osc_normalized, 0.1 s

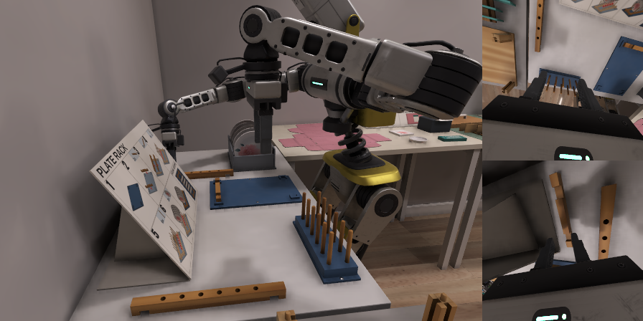R 592 -107 78, 2 34 -94, -4 -94 -34, 33. L 379 330 282, -1 0 -100, -8 -100 0, 59. Base. Camera 518 854 447, -16 -92 -35, -98 19 -3

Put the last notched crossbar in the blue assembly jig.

[0.005, 0.004, -0.062, 0.010, 0.010, 0.000, 0.40, 0.000, 0.000, 0.000, 0.000, 0.000, 0.000, -0.07, 0.000, 0.000, 0.000]
